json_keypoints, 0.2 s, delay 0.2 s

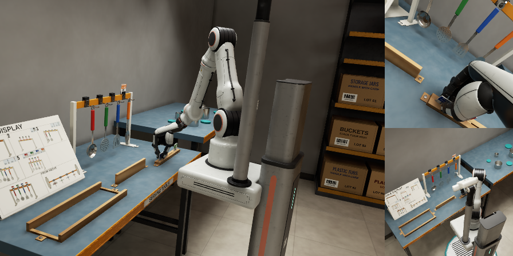R 486 -168 47, 5 1 -100, 99 15 5, 0, tips 21 55 177, 34 76 179, 9 76 179, -14 57 94, -30 56 85. Base. Camera -397 1226 595, 44 -87 -23, -87 -47 10
{"arm": {"points": [480.6, -169.1, 167.3, 476.4, -169.2, 47.0, 496.2, -166.1, 47.9], "thumb": [21.2, 54.6, 177.1], "index": [34.0, 75.6, 178.6], "middle": [8.8, 75.7, 178.6], "ring": [-13.9, 57.3, 93.6], "little": [-30.3, 55.8, 84.8]}, "base": [0.0, 0.0, 0.000]}

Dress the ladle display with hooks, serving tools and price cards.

{"arm": {"points": [480.5, -169.6, 173.5, 476.1, -169.7, 53.2, 496.2, -166.6, 54.1], "thumb": [23.2, 70.1, 171.4], "index": [31.9, 68.6, 175.8], "middle": [7.8, 68.9, 174.8], "ring": [-13.9, 57.3, 89.6], "little": [-29.3, 55.8, 80.8]}, "base": [-0.3, 0.2, 0.000]}
